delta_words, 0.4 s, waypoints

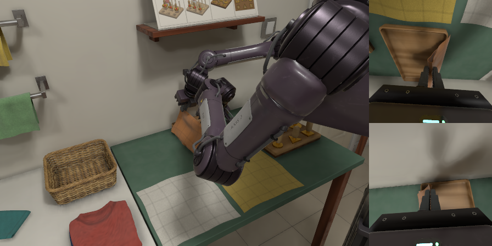R -24 529 1027, -29 84 46, 89 5 46, 2. L 63 530 862, -23 90 38, -88 -3 -46, 9. Base. Camera 648, -2 51 86, 100 4 0

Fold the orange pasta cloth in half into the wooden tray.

R right 26 down 15 away 14 tipnear 1 tipleft 2 close 2 L right 25 down 14 away 13 tipnear 1 tipleft 1 close 4 B500500500
